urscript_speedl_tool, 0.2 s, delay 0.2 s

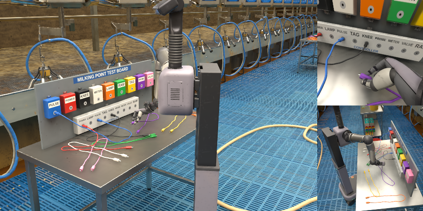R -159 688 1862, -48 78 -41, -65 0 76, 4, tips 13 26 105, 13 48 106, 5 37 57, -8 34 51. Base. Camera 1530, 0 30 95, 100 0 0

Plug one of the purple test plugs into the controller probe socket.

speedl(in_tool([-0.002, 0.002, -0.001, 0.03, 0.00, -0.03]), a=5)
rq_move(255)
set_thumb([0.000, 0.000, 0.000])
set_index([0.000, 0.000, 0.000])
set_middle([0.000, 0.000, 0.000])
set_ring([0.000, 0.005, -0.009])
set_base([0.000, 0.000, 0.00])
